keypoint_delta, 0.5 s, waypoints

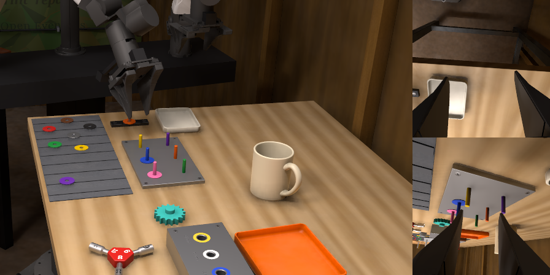R -112 602 1412, 39 75 -54, 81 -1 59, 41. L -1 530 1681, 1 100 0, 88 -1 47, 75. Camera 1493, 3 42 91, 100 -7 0

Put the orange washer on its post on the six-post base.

R486507583480511509479511494 L500500500500500500500500500
